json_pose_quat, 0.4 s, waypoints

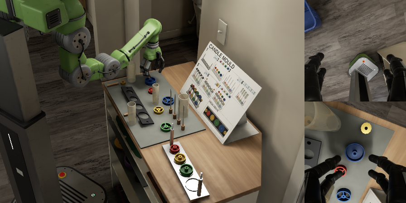R 534 -258 83, -1 0 -100, 98 -18 -1, 57, tips 19 -37 147, 18 36 147, -18 37 146, -18 -37 146. L 363 479 154, 0 0 -100, 61 -79 0, 126, tips 18 74 147, 18 -74 147, -18 -74 147, -18 74 147. Base. Camera -830 -1259 1200, 64 47 -61, 59 -80 0
{"right": {"position": [0.534, -0.258, 0.083], "rotation": [0.001, -0.767, -0.642, 0.003], "gripper": 0.057, "thumb": [0.019, -0.037, 0.147], "index": [0.018, 0.036, 0.147], "middle": [-0.018, 0.037, 0.146], "ring": [-0.018, -0.037, 0.146]}, "left": {"position": [0.363, 0.479, 0.154], "rotation": [0.000, -0.946, -0.323, 0.002], "gripper": 0.126, "thumb": [0.018, 0.074, 0.147], "index": [0.018, -0.074, 0.147], "middle": [-0.018, -0.074, 0.147], "ring": [-0.018, 0.074, 0.147]}, "base": [0.000, 0.000, 0.000]}

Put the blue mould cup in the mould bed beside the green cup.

{"right": {"position": [0.539, -0.238, 0.071], "rotation": [0.001, -0.794, -0.608, -0.001], "middle": [-0.018, 0.038, 0.146]}}
